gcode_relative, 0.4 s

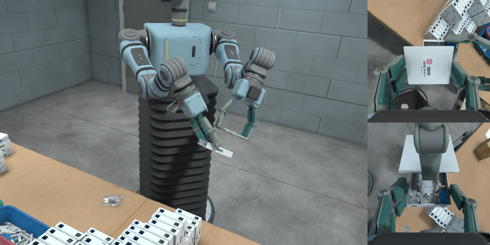R 599 -54 263, 32 44 -84, 94 -2 34, 78. L 592 16 288, 31 -46 -83, -16 -89 44, 83. Camera 1341 -380 699, -86 28 -43, 29 96 4

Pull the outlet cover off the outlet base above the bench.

T1 G91 G1 X-17.9 Y-85.6 Z-30.0 A6.0 B0.2 C-12.1 S73.4
T2 G91 G1 X0.0 Y0.0 Z0.0 A0.0 B0.0 C0.0 S74.0
